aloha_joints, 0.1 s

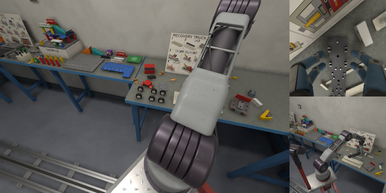R joints 75 59 71 1 52 108, 452 -664 833, 1 4 -100, -100 7 0, 68, tips 18 -42 146, 18 42 146, -18 42 146, -18 -42 147. Torso joints 429. Base. Camera 259 134 1400, 48 -48 -73, -71 -70 0
[1.314, 1.026, 1.243, 0.020, 0.911, 1.886, 0.54, 0.018, -0.042, 0.146, 0.018, 0.042, 0.146, -0.018, 0.042, 0.146, -0.018, -0.042, 0.147, 0.429, 0.000, 0.000, 0.000]

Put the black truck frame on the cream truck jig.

[1.314, 1.045, 1.241, 0.020, 0.892, 1.886, 0.54, 0.018, -0.042, 0.146, 0.018, 0.041, 0.147, -0.018, 0.041, 0.147, -0.018, -0.042, 0.146, 0.429, 0.000, 0.000, 0.000]
